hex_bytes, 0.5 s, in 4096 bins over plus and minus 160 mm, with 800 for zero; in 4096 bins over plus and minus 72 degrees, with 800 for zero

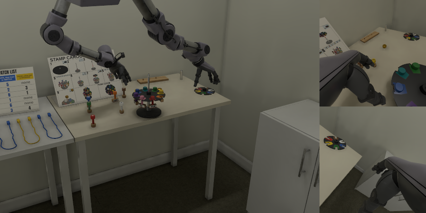R 248 617 1707, 0 100 0, 87 0 50, 96, tips 15 -12 123, 26 105 124, 5 106 125, -16 106 122, -40 102 103. L -181 645 1797, 43 89 -17, -6 -16 -99, 85, tips 16 2 124, 25 -96 126, 5 -99 125, -11 -40 66, -27 -38 59. Base. Camera 1608, 0 41 91, 100 -1 0

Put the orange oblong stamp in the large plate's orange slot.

8008008008008008000008008008008008008008008008008008008008008008005135337928E366E69A8427F771B7FF7EF8CB7FF8008DD800800800800800800800800800800
